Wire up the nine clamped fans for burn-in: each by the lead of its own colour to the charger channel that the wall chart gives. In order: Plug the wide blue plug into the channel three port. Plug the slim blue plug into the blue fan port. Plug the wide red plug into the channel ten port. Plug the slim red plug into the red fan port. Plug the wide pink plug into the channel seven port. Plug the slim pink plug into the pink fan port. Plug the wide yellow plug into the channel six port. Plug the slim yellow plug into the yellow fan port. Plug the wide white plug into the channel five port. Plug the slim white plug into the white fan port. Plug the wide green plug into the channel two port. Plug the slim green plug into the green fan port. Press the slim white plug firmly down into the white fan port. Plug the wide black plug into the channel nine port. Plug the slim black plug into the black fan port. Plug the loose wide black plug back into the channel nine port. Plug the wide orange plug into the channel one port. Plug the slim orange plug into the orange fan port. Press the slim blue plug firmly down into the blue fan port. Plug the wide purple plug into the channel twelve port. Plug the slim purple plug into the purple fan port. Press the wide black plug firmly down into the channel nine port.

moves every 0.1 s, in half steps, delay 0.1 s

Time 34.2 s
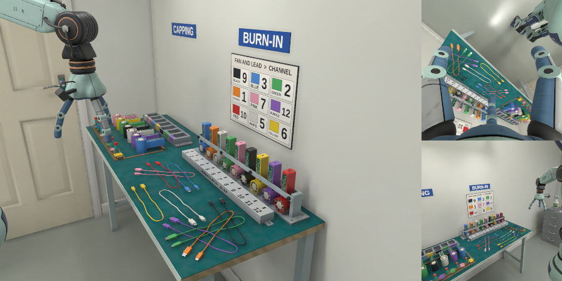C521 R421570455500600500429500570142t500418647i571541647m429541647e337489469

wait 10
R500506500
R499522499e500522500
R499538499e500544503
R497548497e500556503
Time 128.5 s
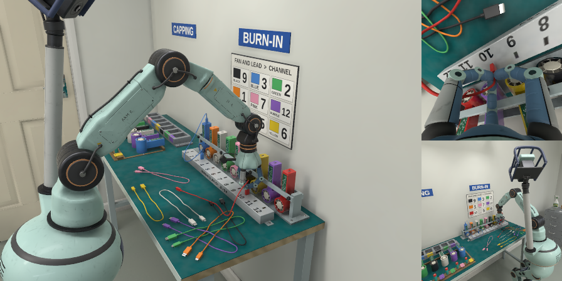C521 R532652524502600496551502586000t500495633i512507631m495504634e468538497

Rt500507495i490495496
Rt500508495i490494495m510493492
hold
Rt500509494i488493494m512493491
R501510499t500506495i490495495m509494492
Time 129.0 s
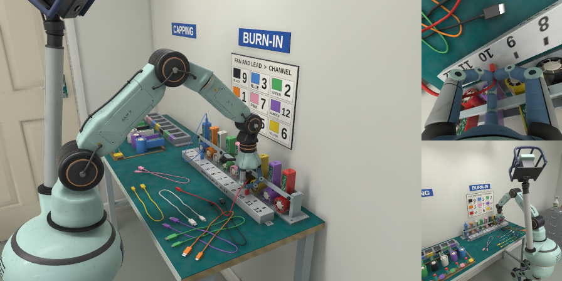C521 R531652524502600496551502586000t500495633i512507631m495504633e467538497

R501506499t500497498i497498498m500499496
R500504500t500488500i503502501m491504499
R500500500t500486501i506504502m489507500
R500496500t500488501i507505503m489507501
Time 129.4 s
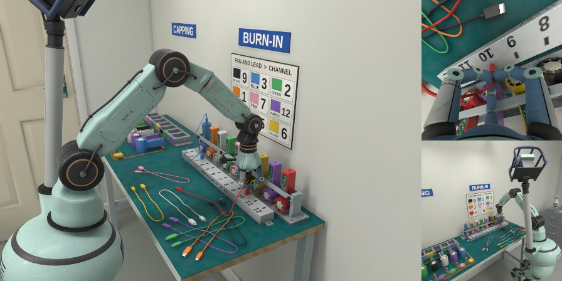C521 R532652524502600496551502586004t500491631i511506630m492504632e468538497

R500492500t500495500i504503501m494504501
R497482503i501501500m498501500
R493466507
R477448505
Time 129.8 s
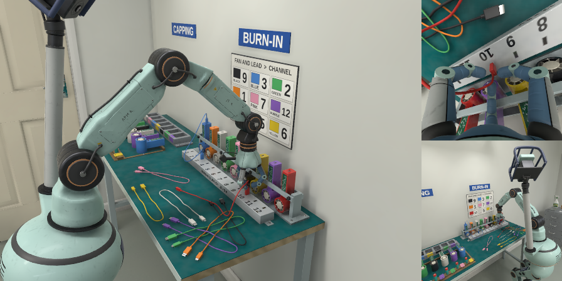C521 R531650524502600496551503586024t500480633i517510633m483510633e467537497

R458432495500498500500
R433432489500494500500
R407440488500492500500
R394460505499490501500
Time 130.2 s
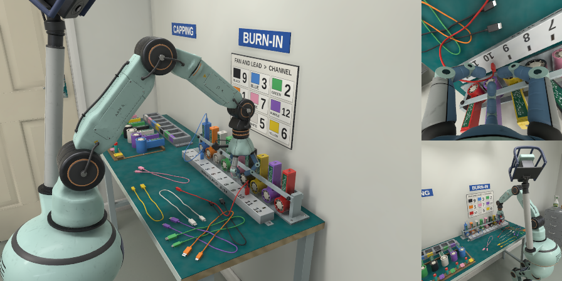C521 R522637524503600496550502587024t500480633i517510632m483510633e456527493

R388482529500488503500
R388498549500486503500
R393508558501484501500
R393514563501484501500
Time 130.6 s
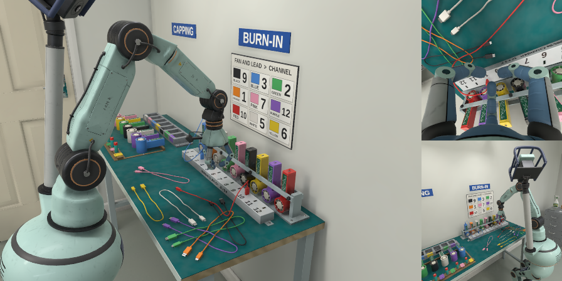C521 R499632529503600496542502591024t500480633i517510632m483510633e441517490

R393518563501486501500
R401536558500488503500
R414562552501488504500
R438580538503490503500
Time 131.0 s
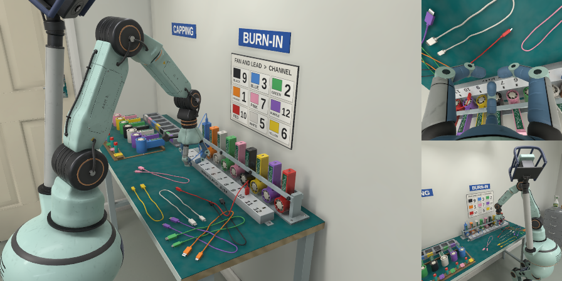C521 R477636542504600497532502595024t500480633i517510632m483510633e435516493

R467584520501492501500
R486576508
R496556504
R499534501
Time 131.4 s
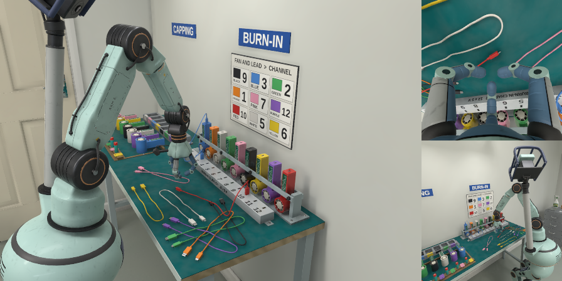C521 R468653548503600497526502596024t500480633i517510632m483510633e440522504

R499514499
hold
R500500500
hold
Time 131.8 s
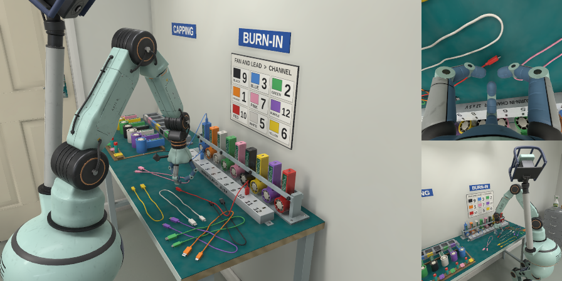C521 R468658548503600497526502596024t500480633i517510632m483510633e441524506

R494514500500494500500
R483534496500488500500
R482540498500488500500
R492532500
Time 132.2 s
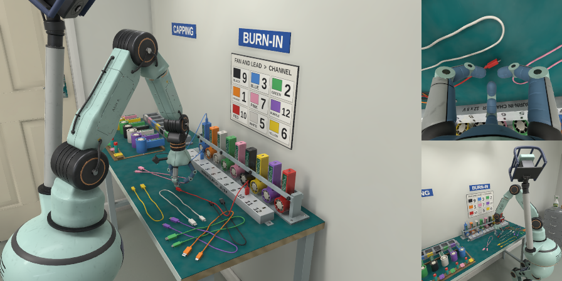C521 R466661548503600497522502598024t500480633i517510632m483510633e442525508

R499524499
R501516499
R500512500
R500510497i501501503
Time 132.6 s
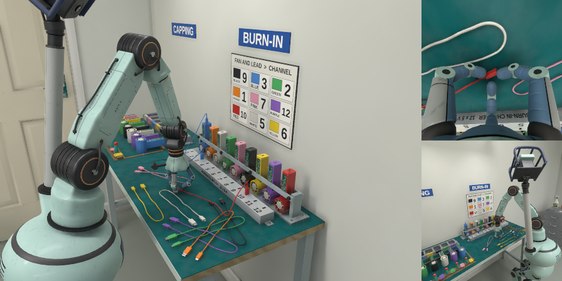C521 R465666548503600498519501598023t500480633i516509630m483510633e444528511

R500510497i502501505
hold
Ri503501506
Ri504502507
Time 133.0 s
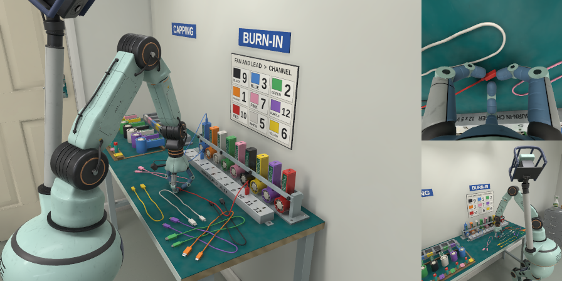C521 R465667548503600498520501598022t500480633i515509629m483510633e444528511

Ri505502508
R502504496i505503508
R502496496i506503508
R501496499i506503508
R500502500i506503506
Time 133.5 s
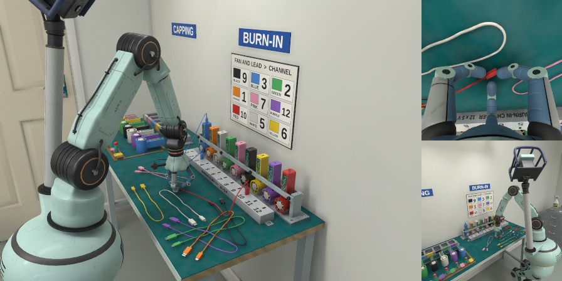C521 R465666548503600498520501598023t500480633i516510632m483510633e444527511

R500510500
R501514499
R500516497
R500516497i504502504
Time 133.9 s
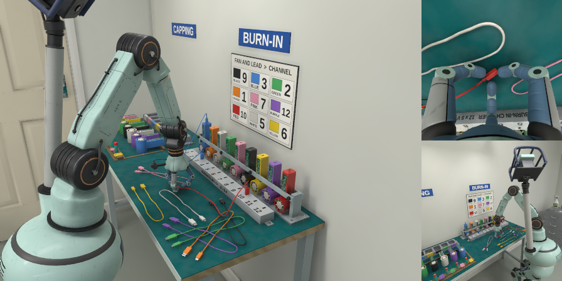C521 R465666548503600498519501598024t500480633i518510633m483510633e444528511

hold
hold
Rt500501500i503502505m501499500
R502508496t500505500i497499502m504498500
R502504496i497498502m504498500
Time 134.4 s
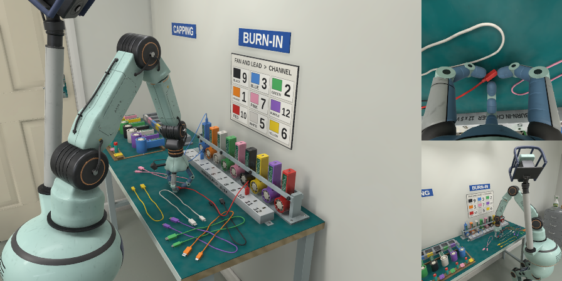C521 R465666548503600499520501598023t500481633i517510631m483509633e444528511

Rt500505500i497498501m504498500
Rt500504500i497498501m504497500
Rt500504500i497498502m504497500
Rt500499500m505497500
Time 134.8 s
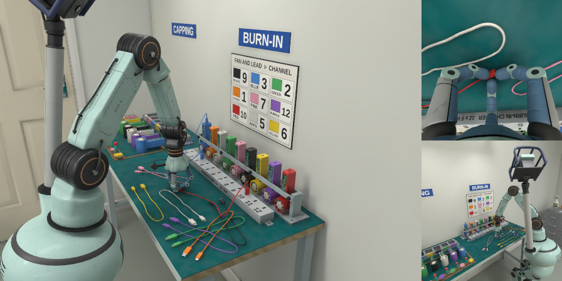C521 R465666548503600498520501598013t500486633i513508631m488507633e444528511

Ri502501502m505498500
Rt500502499i501500501m501500499
Rt500505497i498499499m503498496
Rt500507496i495497498m505496494
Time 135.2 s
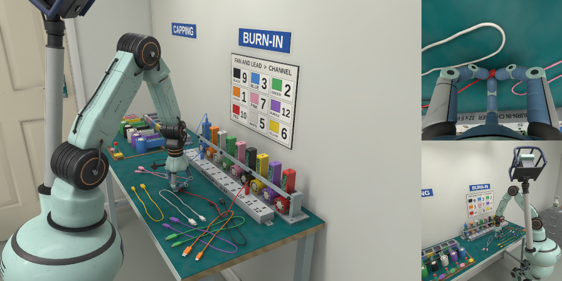C521 R465666548503600498520501598011t500486633i513508630m491506633e444528511

R501504499
hold
R501496499m506495496
R501488499
R501476499
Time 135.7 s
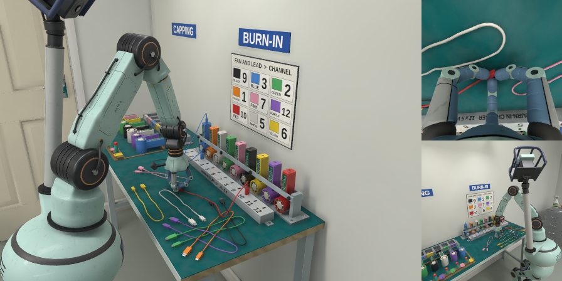C521 R465666548503600498520502598010t500487633i512507631m491506632e444528511

R500466500
R500464500
R500468500
R500482500
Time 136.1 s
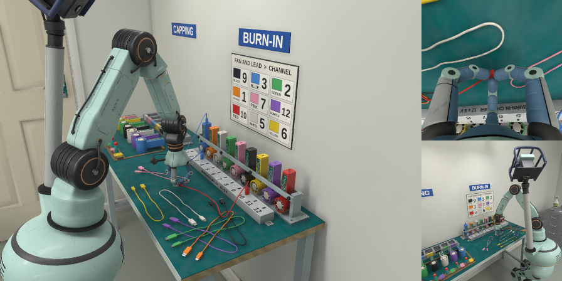C521 R465659548503600498520501598008t500487633i511506630m492507633e441524507

Rt500505497i496499498m505494495
hold
hold
R500516500505500506500
